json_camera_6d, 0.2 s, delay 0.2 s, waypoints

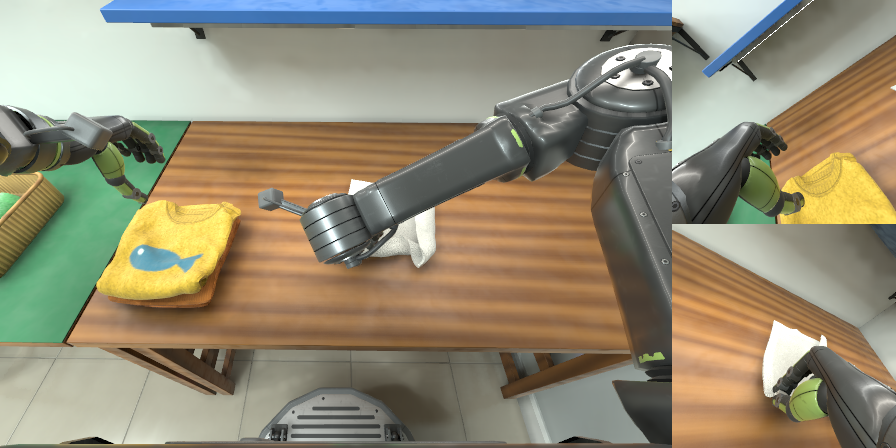R 20 32 537, -5 56 83, 42 -74 53, 0, tips 16 37 125, 22 50 126, 5 54 125, -12 47 122, -28 49 109. L -298 -77 454, 7 47 88, 0 88 -47, 63, tips 15 -8 125, 21 -85 125, 4 -86 125, -12 -86 122, -27 -88 109. Base. Head 0 52. Camera 487, 0 -62 -78
{"right": {"position": [0.020, 0.032, 0.537], "rotation": [-0.906, -0.375, 0.197, 0.420, -0.739, 0.526], "gripper": 0.000, "thumb": [0.016, 0.037, 0.125], "index": [0.022, 0.050, 0.126], "middle": [0.005, 0.054, 0.125], "ring": [-0.012, 0.047, 0.122], "little": [-0.028, 0.049, 0.109]}, "left": {"position": [-0.298, -0.077, 0.454], "rotation": [0.998, -0.036, -0.061, 0.003, 0.883, -0.470], "gripper": 0.063, "thumb": [0.015, -0.008, 0.125], "index": [0.021, -0.085, 0.125], "middle": [0.004, -0.086, 0.125], "ring": [-0.012, -0.086, 0.122], "little": [-0.027, -0.088, 0.109]}, "base": [0.000, 0.000, 0.000], "head": [-0.001, 0.899]}

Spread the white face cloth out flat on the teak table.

{"right": {"position": [0.001, 0.067, 0.523], "rotation": [-0.902, -0.381, 0.203, 0.429, -0.740, 0.519], "gripper": 0.000, "thumb": [0.021, 0.079, 0.101], "index": [0.018, 0.025, 0.113], "middle": [0.005, 0.042, 0.120], "ring": [-0.012, 0.047, 0.121], "little": [-0.028, 0.050, 0.109]}, "left": {"position": [-0.297, -0.077, 0.454], "rotation": [0.998, -0.040, -0.057, 0.008, 0.881, -0.472], "gripper": 0.063, "thumb": [0.015, -0.008, 0.125], "index": [0.021, -0.087, 0.124], "middle": [0.004, -0.087, 0.125], "ring": [-0.012, -0.086, 0.122], "little": [-0.027, -0.088, 0.109]}, "base": [0.000, 0.000, 0.000], "head": [0.001, 0.899]}
